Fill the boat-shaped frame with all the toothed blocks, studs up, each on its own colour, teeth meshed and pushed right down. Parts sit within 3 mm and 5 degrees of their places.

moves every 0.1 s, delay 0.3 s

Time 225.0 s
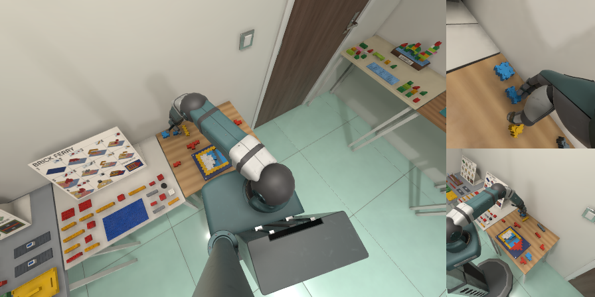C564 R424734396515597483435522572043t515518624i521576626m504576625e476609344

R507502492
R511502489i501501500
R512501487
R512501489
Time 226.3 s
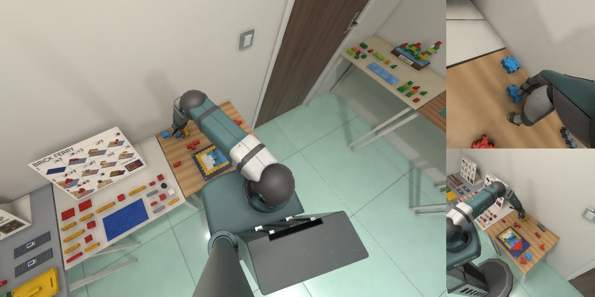C564 R429733391513598484436521574048t515516624i521579626m504579626e476601344

R494513510504510513500
R497512505502505507500
hold
R501500500
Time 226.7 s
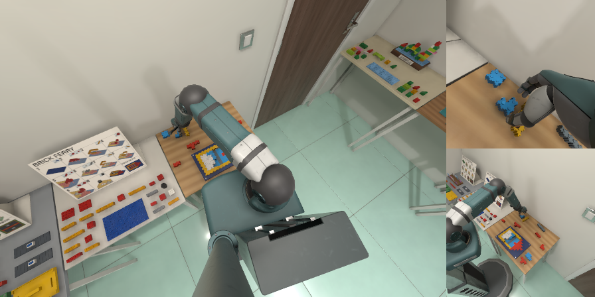C564 R425730396489599491449502586053t515513624i521582626m504581626e477602345

R501500500500500500500
hold
R500500500
hold
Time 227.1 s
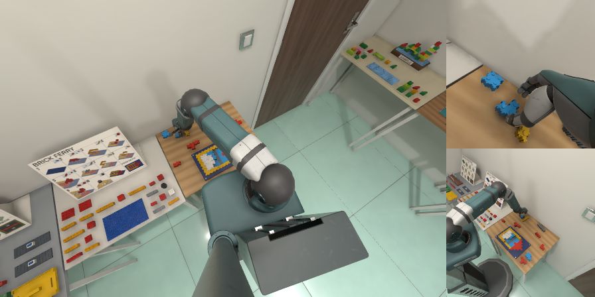C564 R424732397485599493452499588053t515513624i521582625m504581626e477604345

hold
R498507501500501501500
R497515501499502501500
R498519500
R499517500
R500510500
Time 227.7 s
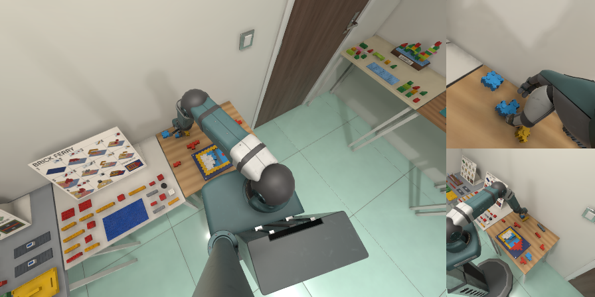C564 R424734397484599493452499588053t515513624i521582625m504581626e477607345

hold
R501500500
hold
Rt500505500i500495500m500495500
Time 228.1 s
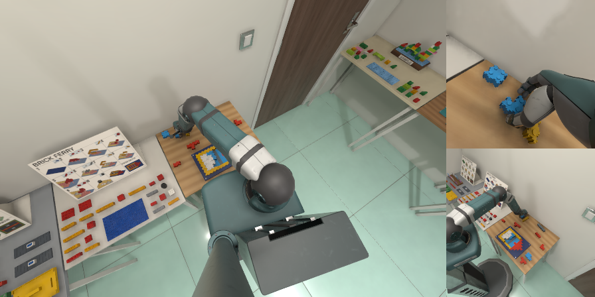C564 R423740397484598492453499588053t515513624i521582625m504581626e477612345

hold
Ri500495500m500495500
Rt500504500m500499500
R500500500501499500500t500499500i500499500
R499500500503494497500t500501500m500499500
